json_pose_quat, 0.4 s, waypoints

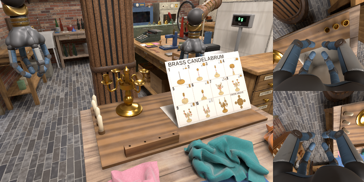R 487 -434 285, 0 0 -100, 81 58 0, 40, tips 0 -30 179, 30 0 179, 0 30 179, -30 0 179. L 466 342 168, 0 0 -100, -42 91 1, 38, tips 0 29 179, 29 -1 178, 0 -29 179, -28 0 179. Base. Camera 1278 -249 515, -86 27 -44, 32 95 -4
{"right": {"position": [0.487, -0.434, 0.285], "rotation": [0.001, -0.456, -0.890, 0.000], "gripper": 0.040, "thumb": [0.000, -0.030, 0.179], "index": [0.030, 0.000, 0.179], "middle": [0.000, 0.030, 0.179], "ring": [-0.030, 0.000, 0.179]}, "left": {"position": [0.466, 0.342, 0.168], "rotation": [0.001, 0.213, -0.977, -0.003], "gripper": 0.038, "thumb": [0.000, 0.029, 0.179], "index": [0.029, -0.001, 0.178], "middle": [0.000, -0.029, 0.179], "ring": [-0.028, 0.000, 0.179]}, "base": [0.000, 0.000, 0.000]}

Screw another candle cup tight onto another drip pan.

{"left": {"position": [0.456, 0.402, 0.113], "rotation": [-0.001, 0.380, -0.925, -0.001], "thumb": [0.000, 0.028, 0.178], "index": [0.028, -0.001, 0.178], "middle": [-0.001, -0.029, 0.179], "ring": [-0.028, 0.001, 0.179]}}
